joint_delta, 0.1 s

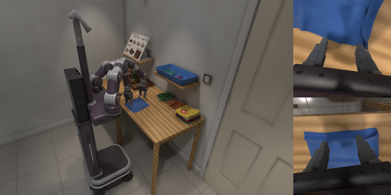R joints -46 27 37 92 -4 22 41, 328 81 59, 4 1 -100, -15 99 0, 59. L joints -5 46 27 65 1 46 13, 529 143 62, -6 -1 -100, -16 99 0, 61. Torso joints 672. Base. Camera -294 -1190 951, 48 72 -50, 84 -54 2

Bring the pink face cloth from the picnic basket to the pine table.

R483529494471502510578500 L483512500492492489458497 B500500500
